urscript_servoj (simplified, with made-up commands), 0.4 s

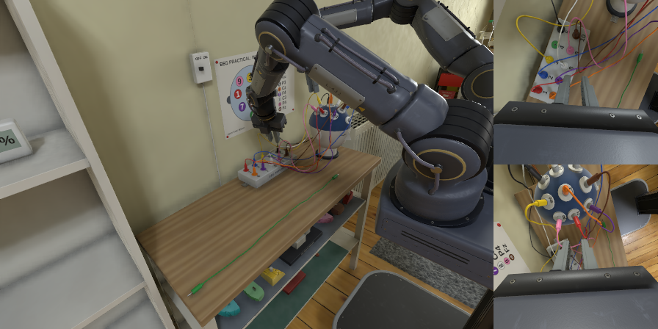R joints -2 49 28 61 -42 94 -43, 556 -142 320, -14 -13 -98, -95 30 10, 18. L joints 7 50 18 85 -16 37 -60, 579 72 185, 17 -42 -89, -96 -29 -5, 18. Torso joints 555. Base. Camera -1 703 577, 66 -56 -50, -68 -73 -9
right: servoj([-0.0293, 0.8610, 0.4842, 1.0692, -0.7306, 1.6462, -0.7453])
right: rq_move(213)
left: servoj([0.1169, 0.8784, 0.3157, 1.4813, -0.2780, 0.6439, -1.0448])
left: rq_move(214)
set_torso([0.555])
set_base([0.000, 0.000, 0.0000])

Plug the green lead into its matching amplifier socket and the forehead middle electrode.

right: servoj([-0.1526, 0.8363, 0.4500, 1.2592, -0.7853, 1.6413, -0.5952])
left: servoj([0.1084, 0.7149, 0.2009, 1.6298, -0.3882, 0.7257, -1.0395])
set_base([0.000, 0.000, -0.0001])
